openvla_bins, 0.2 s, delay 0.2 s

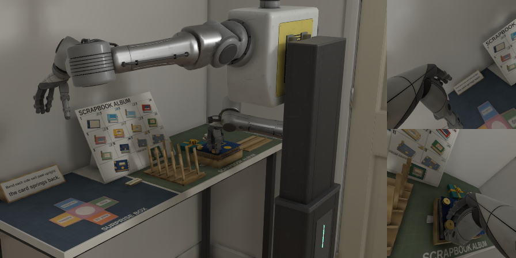R 89 84 2133, 0 96 29, -37 -27 89, 24, tips 16 31 133, 27 71 134, 7 73 134, -11 43 65. L -438 -55 1661, -1 96 29, 79 18 -59, 104, tips 9 10 133, 25 -112 135, 6 -113 135, -11 -113 131. Base. Camera 766, 0 -96 -29

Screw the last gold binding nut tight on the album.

125 118 123 128 84 114 73 128 128 128 128 128 128 129 127 128 128 128 129 128 128 128 128 128 128 255 128 128 128 128 128 128 128 128 128 128 128 128 128 128 128
